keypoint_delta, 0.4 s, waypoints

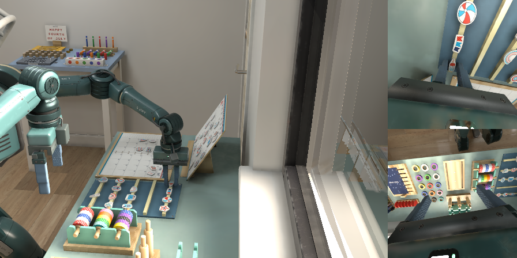R -303 499 870, 0 100 0, -5 0 100, 110. L -64 782 1323, 0 100 1, -100 0 8, 23. Base. Camera 795, 1 41 91, 100 -2 0

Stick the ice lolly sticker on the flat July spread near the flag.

L500496500511501499488501501 B500500500
